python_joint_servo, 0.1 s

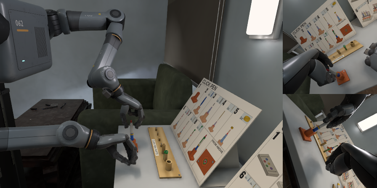R joints -26 10 -30 110 -34 -20 9, 469 -120 53, 56 -14 -82, 74 52 42, 0, tips 17 41 123, 24 52 124, 6 50 124, -13 51 121. L joints 92 40 -121 124 35 -70 137, 468 26 115, -2 -2 -100, -98 -20 2, 24, tips 17 -27 124, 25 -67 125, 6 -67 124, -13 -40 66. Torso joints 669. Base. Camera 503 -678 466, 0 95 -30, 100 1 3
right.servo_j([-0.453, 0.182, -0.522, 1.925, -0.590, -0.345, 0.156])
right.gripper.move(0.000)
right.move_thumb(0.017, 0.041, 0.123)
right.move_index(0.024, 0.052, 0.124)
right.move_middle(0.006, 0.050, 0.124)
right.move_ring(-0.013, 0.051, 0.121)
left.servo_j([1.608, 0.700, -2.112, 2.157, 0.603, -1.214, 2.392])
left.gripper.move(0.024)
left.move_thumb(0.017, -0.027, 0.124)
left.move_index(0.025, -0.067, 0.125)
left.move_middle(0.006, -0.067, 0.124)
left.move_ring(-0.013, -0.040, 0.066)
torso.move(0.669)
base.move(0.000, 0.000, 0.000)

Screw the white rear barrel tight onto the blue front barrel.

right.servo_j([-0.452, 0.181, -0.523, 1.925, -0.591, -0.347, 0.156])
right.move_thumb(0.017, 0.043, 0.123)
right.move_index(0.024, 0.049, 0.124)
right.move_middle(0.006, 0.050, 0.123)
right.move_ring(-0.013, 0.052, 0.121)
left.servo_j([1.537, 0.569, -1.941, 2.049, 0.940, -1.520, 2.679])
left.move_index(0.026, -0.068, 0.125)
left.move_middle(0.006, -0.068, 0.124)
